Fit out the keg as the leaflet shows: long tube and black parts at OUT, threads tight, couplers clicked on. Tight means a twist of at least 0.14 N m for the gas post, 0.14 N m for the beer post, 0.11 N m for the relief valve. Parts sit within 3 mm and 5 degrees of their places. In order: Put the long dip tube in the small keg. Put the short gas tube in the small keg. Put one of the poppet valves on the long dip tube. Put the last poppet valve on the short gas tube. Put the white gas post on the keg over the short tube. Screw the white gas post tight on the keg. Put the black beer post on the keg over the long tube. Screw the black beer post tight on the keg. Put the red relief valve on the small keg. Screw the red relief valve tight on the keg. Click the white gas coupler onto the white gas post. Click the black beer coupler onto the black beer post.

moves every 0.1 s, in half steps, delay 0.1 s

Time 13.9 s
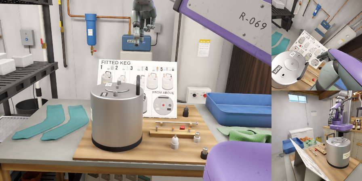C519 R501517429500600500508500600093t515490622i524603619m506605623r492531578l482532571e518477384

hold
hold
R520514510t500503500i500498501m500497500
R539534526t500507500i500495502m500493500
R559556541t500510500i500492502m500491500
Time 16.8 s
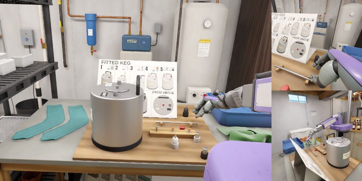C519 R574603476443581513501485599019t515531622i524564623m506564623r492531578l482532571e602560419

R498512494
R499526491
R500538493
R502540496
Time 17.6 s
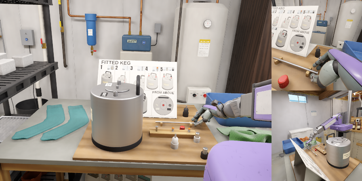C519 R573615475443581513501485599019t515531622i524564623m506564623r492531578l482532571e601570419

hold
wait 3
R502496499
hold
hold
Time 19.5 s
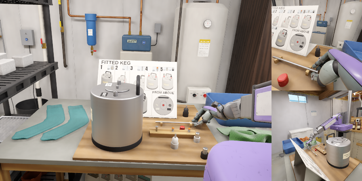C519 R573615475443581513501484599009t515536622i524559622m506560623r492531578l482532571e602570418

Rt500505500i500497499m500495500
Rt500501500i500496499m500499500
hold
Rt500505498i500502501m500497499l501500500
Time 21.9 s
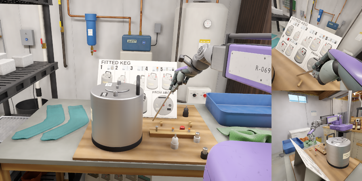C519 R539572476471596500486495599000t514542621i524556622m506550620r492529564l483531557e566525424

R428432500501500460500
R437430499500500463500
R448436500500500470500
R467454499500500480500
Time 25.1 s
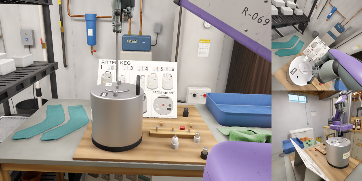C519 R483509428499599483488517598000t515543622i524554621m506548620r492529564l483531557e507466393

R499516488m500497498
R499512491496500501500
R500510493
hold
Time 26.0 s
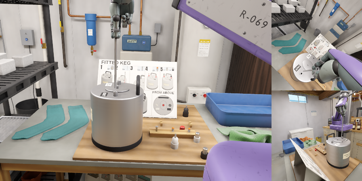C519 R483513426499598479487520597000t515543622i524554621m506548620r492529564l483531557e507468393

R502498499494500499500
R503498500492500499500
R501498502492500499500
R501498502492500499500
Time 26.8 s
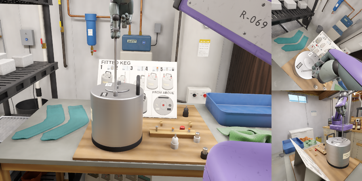C519 R482513426501596471488529595000t515543622i524554621m506548620r492529564l483531557e505467397

hold
R502500499
hold
R502500499
R502500499
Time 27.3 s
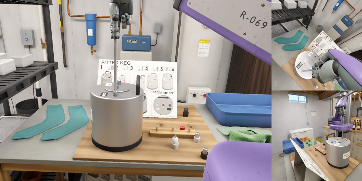C519 R482513426501596471488529595000t515543622i524554621m506548620r492529564l483531557e505467397

R503502500
hold
R503500500
R502500499
R502502499
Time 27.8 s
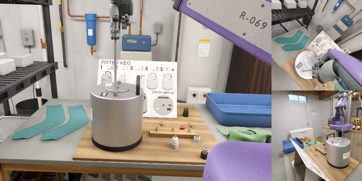C519 R482514426501596471488529595000t515543622i524554621m506548620r492529564l483531557e505468398

R502504499
R502508499
R502510499
R502512499
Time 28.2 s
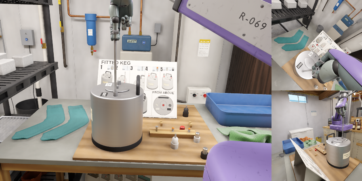C519 R482515426501596471488529595000t515543622i524554621m506548620r492529564l483531557e505469398

R503512500
hold
hold
R503498498
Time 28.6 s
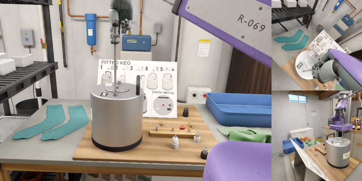C519 R482517426501596471488529595000t515543622i524554621m506548620r492529564l483531557e505471398

hold
Rt503510496m499496498
R502508499
R502530499
R503552498
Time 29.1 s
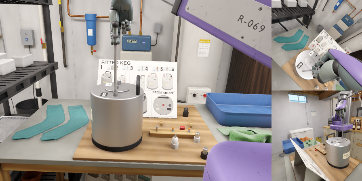C519 R482520426501596471488529595000t516543622i523553621m505546619r492529564l483531557e505473397

R503566498501500502500t501509497m500499500
R503574498t500508497i499497499m500501501
R503582498t500509497i499496499m500499500
R502586499t500511496m500498499
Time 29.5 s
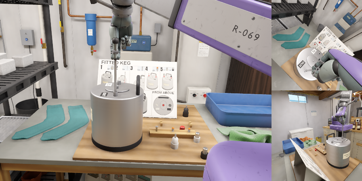C519 R482535426500596471488529595000t516543622i523553621m505547620r492529564l483531557e506486396

R502586499i499495498
R503584500t500511495i499494498m500497498
R503578500
R503562500
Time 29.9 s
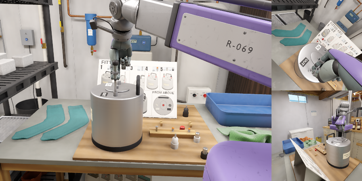C519 R482552426500596471488529595000t516544622i524553621m505547619r492529564l483531557e507500396

R503544498
R503526498
hold
hold
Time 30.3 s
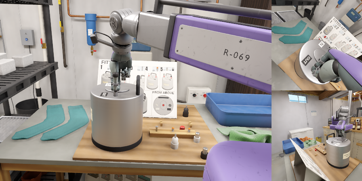C519 R482559426500596471488528595000t516544622i524553621m505547619r492529564l483531557e507506396

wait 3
R503498500
hold
hold
Rt500508497i499497499m500498499
Rt500503499i500499500m500499500r500500499
Rt500499500i500501500m500501500r500500501
Rr499500500
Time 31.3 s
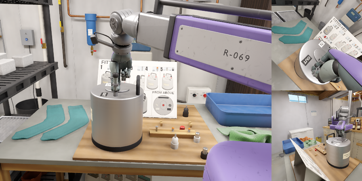C519 R482558426500596472488528595000t516543622i524553621m506547620r492529564l483531557e507506396

Rr500500499
Rt500499499i500501500m500502500r500500499
Rt500497500i500503501m500504501
Rt500492500i500508502m500511502r500500503l500500502
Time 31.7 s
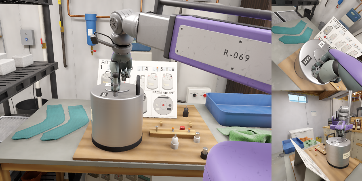C519 R482558426500596472488528595000t516541622i524555621m505548619r492528565l483531557e507506396

Rt499490500i500511502m501518503l500500505
R502494499t499489500i500516501m501522502r499502508l500501510
R503474500i499508500m501518501r499501506l500501506
R508452501502500499500i499501499m500509501
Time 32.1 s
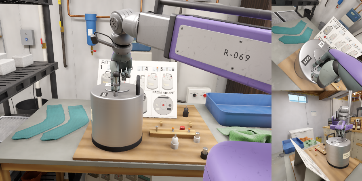C519 R482558426500596472488528595025t515530622i524570624m506569622r492529571l483531564e507504396

R534430505504498499500m500498501r500501503l500500502
R561422510507496500500m500494501r500501503l500500503
R590434519508494501500r500501503
R603458526508494501500r500501503l500501502
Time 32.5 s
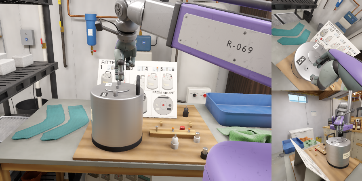C519 R490545428501597475486525596027t515527622i523568623m506569623r492530576l482531567e516494395

R609494534508494501500l500501502
R604522538510494500500l500501503
R591554540512494499500
R577574541512494499500
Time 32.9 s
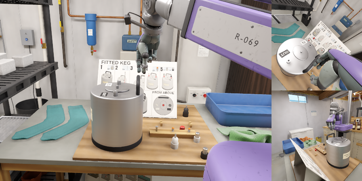C519 R510545435501598481481519596026t515527622i523568623m506568623r492531578l482532570e534498398

R560592538513494501500
R549600536513492501500
R536606533513492501500
R527610530513494501500
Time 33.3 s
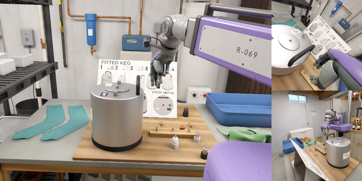C519 R522563443501599488477511597026t515527622i523568623m506568623r492531579l482532570e543514400

R517612527511494502500
R512614526511494502500
R506614525511494502500
R502612520510496503500
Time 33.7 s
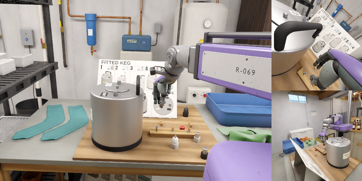C519 R525586449500600495472505596026t515527622i523568623m506568623r492531579l482532570e546534403

R499594516507496503500
R499570508506498501500
R498538504
hold
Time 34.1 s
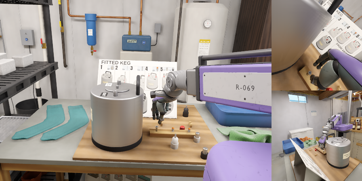C519 R525603452500600500470500595026t515527622i523568623m506568623r492531579l482532570e546547404

hold
hold
R502510499t500502500i500499501m500498500
R499524498t501503499i500501500m500498499
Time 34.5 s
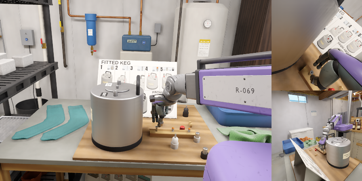C519 R525604452500600500470500595025t515528622i523568623m506567623r492531579l482532570e546547404

R499532498t501511497i500496499m500494498r500499497l500500499
R500528497t500500501i500498500m500499500r500500499l500500501
R502518499t500497501m500501501
hold
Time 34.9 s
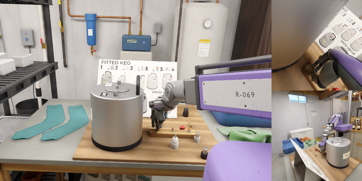C519 R524610452500600500470500595020t515531622i523566623m506565623r492531578l482532570e546552404

hold
hold
Ri500499500m500499500
Rt500504500i500494499m500496500
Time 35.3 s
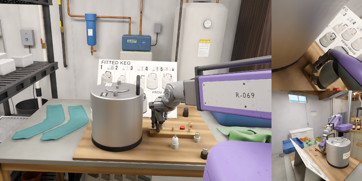C519 R524610452500600500470500595022t515529622i523566623m506566623r492532578l482532570e546552405

Rt500505500i500493499m500495500
Rm500495500
Rt500504500m500495500
Rt500504500i500496499m500495500
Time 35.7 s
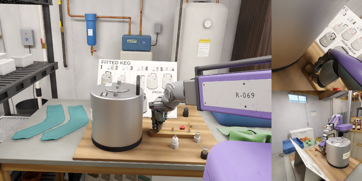C519 R524610452500600500470500595011t515534622i523559622m506559623r492532578l482532570e546552405

Rt500504500i500496499m500494500
Rt500504500m500494500
Rt500504500i500498499
Rt500499500i500498500m500500499
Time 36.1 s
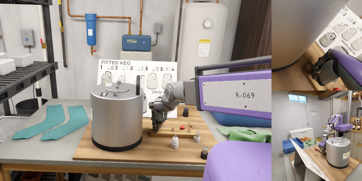C519 R524610452500600500470500595002t515537622i523555621m506554624r492532578l482532570e546552405

Rt500501499i500502501m500498499
Rt500506497i500501500m500495498r500499498l501500499
Rt500509497i499499500r500499496l501499496
Rm499496498l502499496
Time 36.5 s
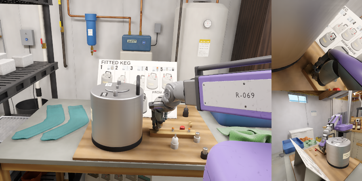C519 R524610452500600500470500595001t516538621i523557622m507552623r492531577l482532569e546552405

Rr500499496l502499496
Ri500497499r500499496l501499496
Rm500498499r500499496l501499496
Rr500499496l501500497
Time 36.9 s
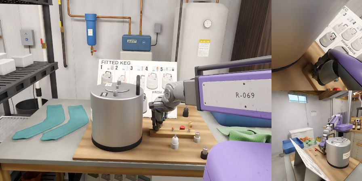C519 R524610452500600500470500595000t516539621i524556621m506551622r492530572l483530563e546552405

R503484500r500499496l501500498
R503460500
R502430503r500499496l500501498
R499406508
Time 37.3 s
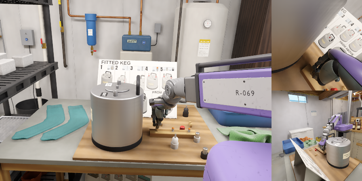C519 R524604452500600500470500595000t515540621i524556621m506551622r492529569l483530560e546547404

R496388518t500504499r500500497
R490382524
R487382527t500505498i499497499
R481380529r499501498
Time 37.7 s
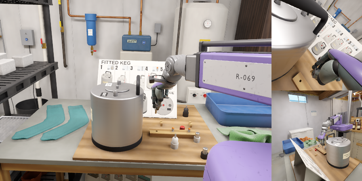C519 R522581457500600500470500596000t515540621i524556621m506551622r492529567l483531559e544529408

R475382530499500498500
R465382530496500498500
R454388528494500499500
R443394524494500499500
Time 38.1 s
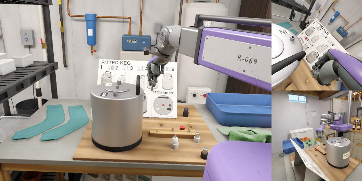C519 R516558462501600498470502596000t515540621i523556621m506551622r492529566l483531558e538510415

R427406518496500498500
R408426510496500498500
R394458498
R389494487497500500500
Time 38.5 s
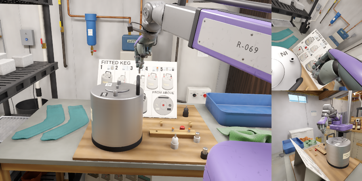C519 R498544465502600495471505595000t515540621i523556621m506551622r492529566l483531558e522496420

R404524481
R433540482
R463536487
R487520492
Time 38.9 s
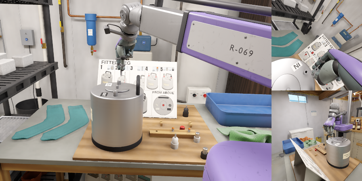C519 R484550462503600494471506595000t515540621i523556621m506551622r492529566l483531558e509501419

Rt499502499m500500501r500500499l501500502
Rr500501500l501500503
Ri500498500r500500501
Rt500503499m500499499
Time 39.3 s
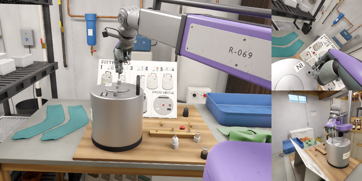C519 R483551462502600494471506595000t515539621i523556621m506552623r492530568l483531560e508502419

R502500499497500500500
R502502499493500497500
R500504500490500497500
R500504500492500499500
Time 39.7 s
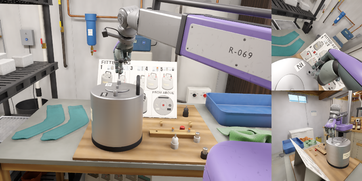C519 R483552461504599491471510595000t515539621i524556621m506552623r492529568l483531560e508502420

R502504499494500499500
R503504500
R502512499
R502522499
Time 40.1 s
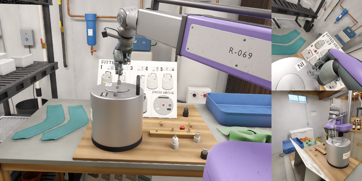C519 R483553462504599488471513595000t515539621i524556621m506552623r492529568l483531560e507503422

R503528498
R503526498
R503516498
R502506499
